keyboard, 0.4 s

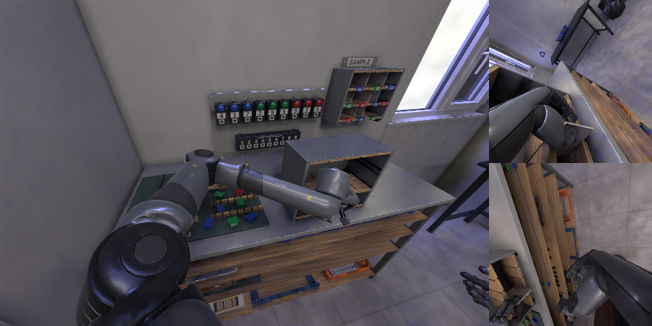R 551 431 175, -81 7 58, 15 99 8, 40, tips 17 19 124, 26 75 125, 6 75 125, -15 75 121. L 328 458 403, -3 94 33, -97 6 -24, 13, tips 17 -32 123, 25 -62 125, 6 -62 125, -13 -40 67. Base. Head 45 33. Camera 548, 0 54 84, 100 0 0

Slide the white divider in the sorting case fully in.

L> d3 f6 s29 i13 e2 j7
